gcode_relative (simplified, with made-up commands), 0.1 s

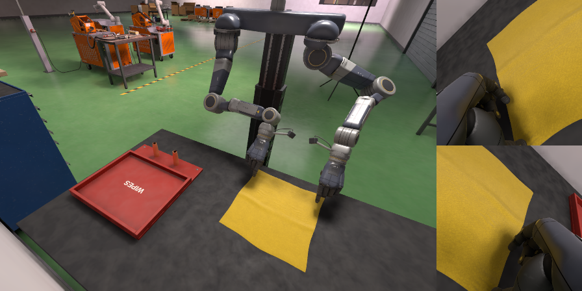R 398 134 42, 0 0 -100, 100 -3 0, 40, tips 14 8 124, 15 81 125, 7 44 74, -10 40 66, -22 39 59. L 405 390 44, 0 0 -100, -100 3 0, 38, tips 14 -12 124, 15 -85 125, 6 -44 74, -10 -40 66, -21 -39 59. Base. Camera 1064 283 654, -71 -37 -59, -48 88 3

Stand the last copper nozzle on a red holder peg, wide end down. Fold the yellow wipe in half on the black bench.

T1 G91 G1 X25.3 Y-0.6 Z0.3 A0.0 B0.0 C0.0 S36.4
T2 G91 G1 X25.0 Y-0.7 Z0.9 A0.0 B0.0 C0.0 S36.0
